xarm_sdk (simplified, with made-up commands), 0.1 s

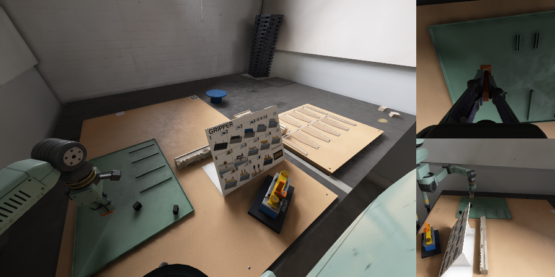R 609 127 99, 1 1 -100, 100 -8 1, 7. Base. Camera 230 -44 576, 67 -41 -62, -52 -86 0
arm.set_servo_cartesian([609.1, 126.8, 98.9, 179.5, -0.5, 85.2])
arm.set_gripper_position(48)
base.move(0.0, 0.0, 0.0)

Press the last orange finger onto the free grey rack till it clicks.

arm.set_servo_cartesian([585.8, 70.8, 110.9, 179.7, -0.1, 79.2])
arm.set_gripper_position(0)
